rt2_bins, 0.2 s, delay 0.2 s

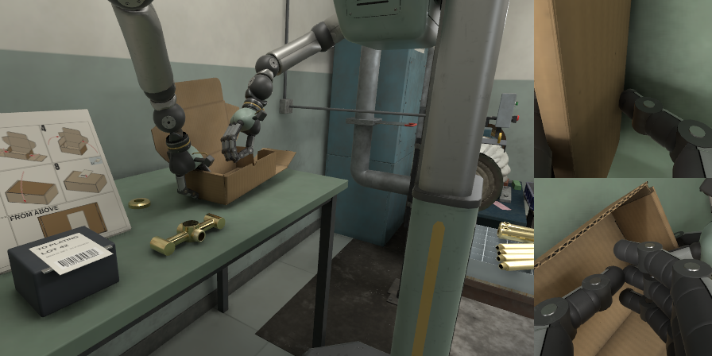R 434 54 128, -1 58 -81, 41 74 53, 0, tips 0 -7 144, 23 3 146, 0 7 148, -23 2 146. L 496 146 28, -1 -34 -94, -2 94 -34, 5, tips 0 5 142, 23 -18 146, 0 -18 146, -23 -18 146. Base. Camera -156 791 336, 52 -81 -28, -84 -55 2

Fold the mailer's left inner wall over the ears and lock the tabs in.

0 128 128 128 128 128 128 255 128 128 128 128 128 128 128 128 128 128 128 128 128 128 125 136 128 128 255 128 128 128 128 128 128 128 128 128 128 128 128 128 128 128
